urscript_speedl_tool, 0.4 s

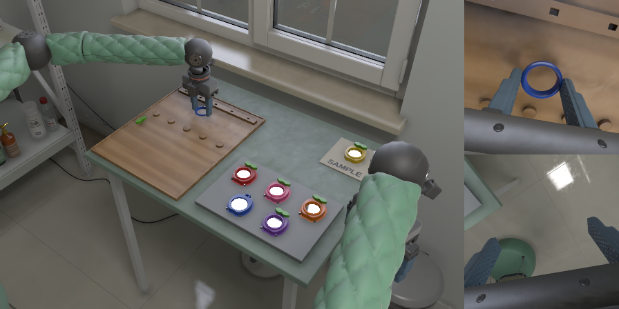R 241 726 529, 0 100 0, 57 0 -82, 110. L -122 949 1270, 0 100 0, 79 0 -61, 49. Camera 995, -2 67 74, 100 2 0

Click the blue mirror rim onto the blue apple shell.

speedl(in_tool([-0.001, 0.001, -0.001, 0.00, 0.00, 0.00]), a=5) # right
rq_move(0) # right
speedl(in_tool([-0.119, 0.160, -0.089, 0.00, 0.00, 0.00]), a=5) # left
rq_move(150) # left
